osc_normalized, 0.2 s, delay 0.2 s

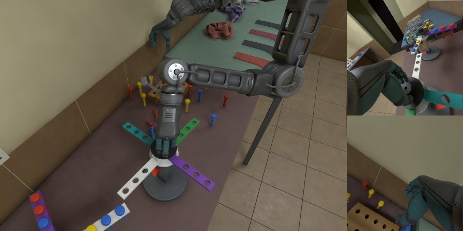R 282 -210 248, 0 0 -100, 57 -82 0, 60, tips 15 9 124, 21 84 125, 4 84 125, -12 85 122. L 508 325 249, 1 -1 -100, -50 -87 1, 40, tips 15 -20 124, 24 -74 126, 7 -74 125, -10 -41 66. Base. Camera 661 676 797, -31 -60 -74, -90 45 2

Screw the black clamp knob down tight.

[0.000, 0.000, 0.000, 0.000, 0.000, 0.000, -0.24, 0.000, 0.000, 0.000, 0.000, 0.000, 0.000, 0.000, 0.000, 0.000, 0.000, 0.000, 0.000, 0.002, -0.006, 0.002, -0.001, 0.001, 0.008, 0.17, 0.000, 0.000, 0.000, 0.000, 0.000, 0.000, 0.000, 0.000, 0.000, 0.000, 0.000, 0.000, 0.000, 0.000, 0.000]
